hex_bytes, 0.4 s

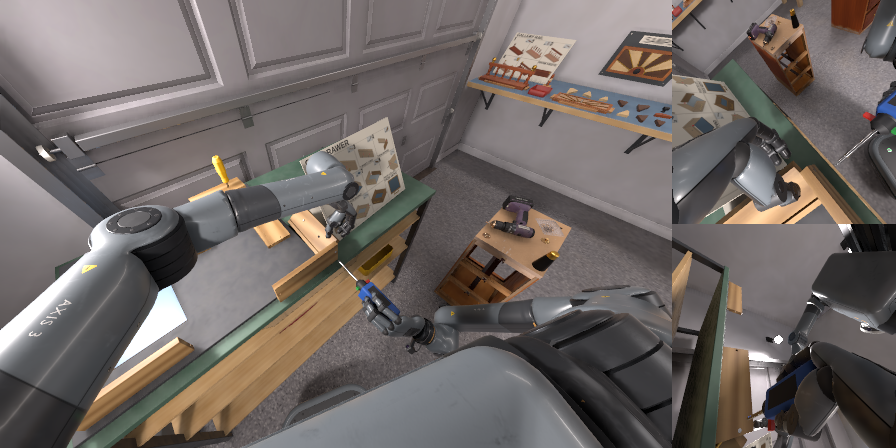R 97 593 244, -64 -8 76, -56 -62 -54, 36, tips 6 20 122, 25 68 124, 6 76 125, -14 67 121. L 0 529 431, -33 91 -26, -75 -41 -51, 36, tips 17 -21 124, 26 -73 125, 6 -73 125, -15 -73 121. Base. Camera 633, 0 75 66, 100 0 0

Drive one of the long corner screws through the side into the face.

800800800800800800C7B8127FF7FC8008008008008008007FF7F17FA7FE7F8837800800800A12800800800800800800800800800800800800800800800
